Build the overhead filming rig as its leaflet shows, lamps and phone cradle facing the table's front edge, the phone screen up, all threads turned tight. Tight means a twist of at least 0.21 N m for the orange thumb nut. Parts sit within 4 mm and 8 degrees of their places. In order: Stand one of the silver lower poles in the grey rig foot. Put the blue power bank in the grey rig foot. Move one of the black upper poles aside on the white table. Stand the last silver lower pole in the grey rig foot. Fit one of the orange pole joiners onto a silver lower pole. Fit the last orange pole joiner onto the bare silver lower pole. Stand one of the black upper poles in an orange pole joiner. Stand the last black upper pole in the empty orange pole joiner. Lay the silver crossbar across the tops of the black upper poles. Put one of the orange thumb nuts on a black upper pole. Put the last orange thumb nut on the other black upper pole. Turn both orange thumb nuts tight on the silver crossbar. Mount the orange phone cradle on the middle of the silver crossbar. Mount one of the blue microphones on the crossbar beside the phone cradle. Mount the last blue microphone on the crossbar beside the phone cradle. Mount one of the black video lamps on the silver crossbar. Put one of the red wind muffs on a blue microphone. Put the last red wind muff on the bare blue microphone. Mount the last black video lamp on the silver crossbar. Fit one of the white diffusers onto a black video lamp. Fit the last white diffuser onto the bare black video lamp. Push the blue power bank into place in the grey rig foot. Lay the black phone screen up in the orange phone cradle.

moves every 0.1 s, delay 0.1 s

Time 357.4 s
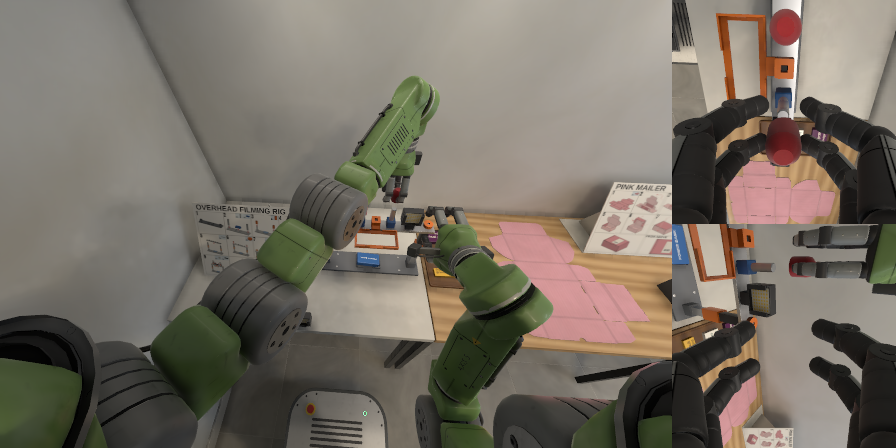C550 R557608337506550586501414550045t518469647i518531647m482531647r482470647e551646251 L541622378499600500506500600024t518520646i518480647m482479647r482521646e498575316

L499513498
L498510498
L498507498m500510497
L498505498r500490497
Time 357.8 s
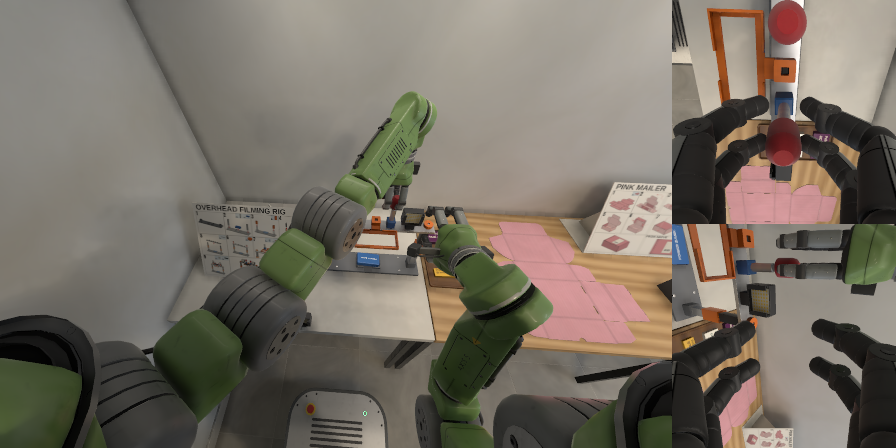C550 R557608337506550586501414550045t518469647i518531647m482531647r482470647e551646250 L541628378499600500506500600024t518520646i518480647m482479646r482521646e498578315

L498504498
L499504499
L499505499
L498504498
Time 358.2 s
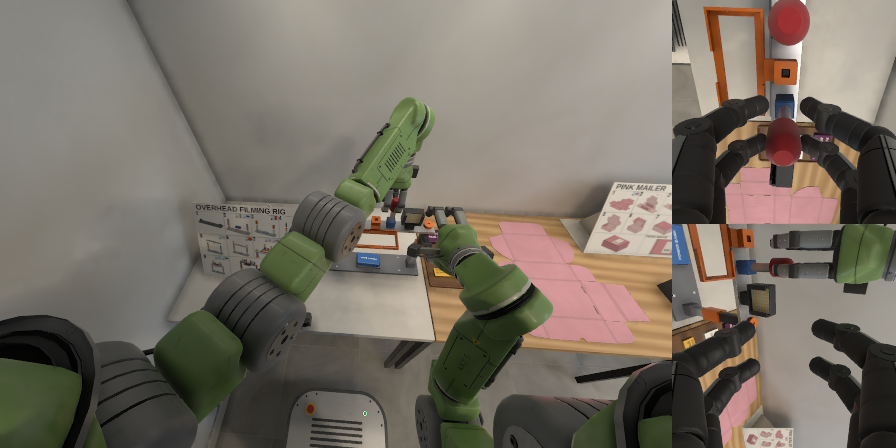C550 R557607337506550586501414550045t518469647i518531647m482531647r482470647e551646251 L541630378499600500506500600024t518520646i518480647m482479646r482521646e498580315

L498502498r500490498
hold
Lm500510498
hold
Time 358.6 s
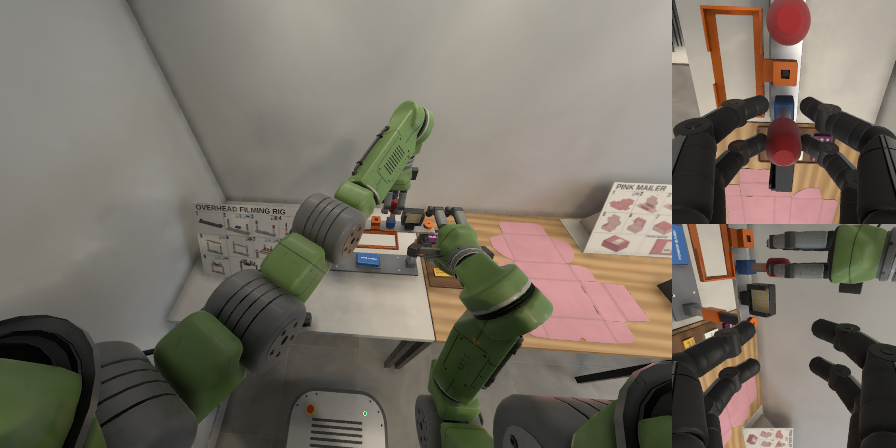C550 R557607337506550586501414550045t518469647i518531647m482531647r482470647e551646250 L541631378499600500506500600024t518520646i518480647m482479646r482521647e498581315

L498501498
L498507499
L498512499
L499511499
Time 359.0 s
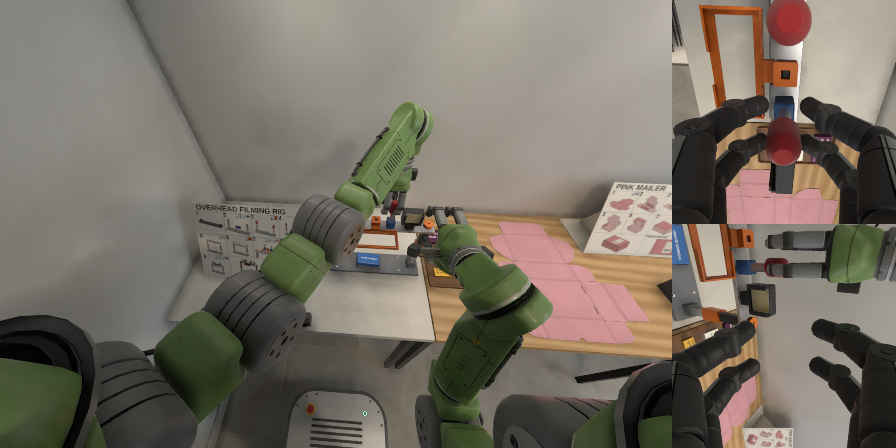C550 R557607337506550586501414550045t518469647i518531647m482531647r482470647e551646251 L541634378499600500506500600024t518520646i518480647m482479647r482521647e498583315

L499508498t500504500i500496500m500507497r500493497
Lt500509501i500491500m500500498r500500498
Lm500498498r500502498
L498500499t500506500m500497498r500503498
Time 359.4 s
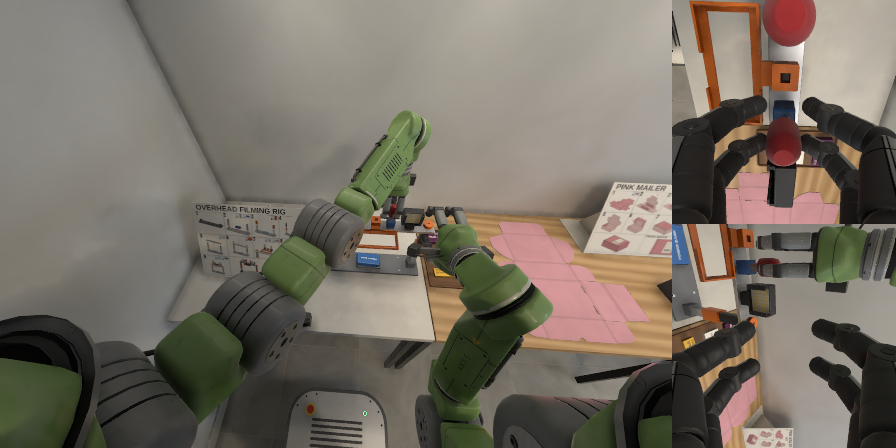C550 R557608337506550586501414550045t518469647i518531647m482531647r482470647e551646250 L541637378499600500506500600031t518524646i518477647m482479646r482521646e498584315

Lm500496499r500504499
Lm500495501r500505501
L498497498m500494502r500505502
L498490498r500504502
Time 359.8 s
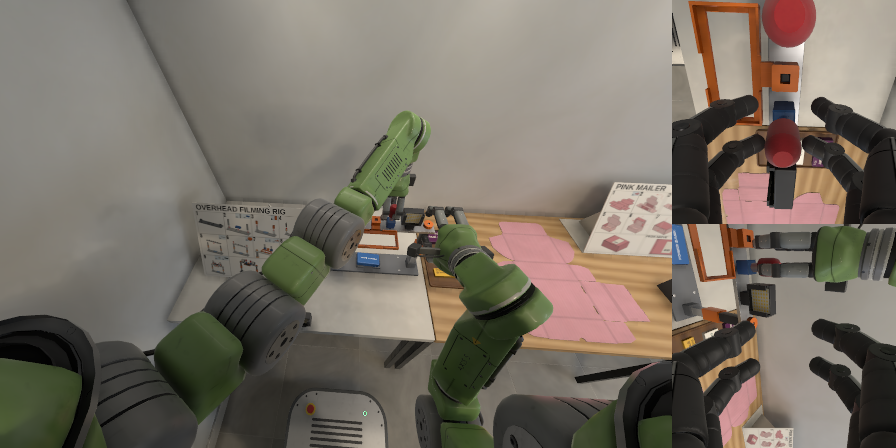C550 R557608337506550586501414550045t518469647i518531647m482531647r482470647e551646250 L541637378499600500506500600043t518530646i518471647m482474645r482526645e498584315

L498482498t500501500i500498500m500496501r500504501
L495474495
L488471491
L476475483500499500500
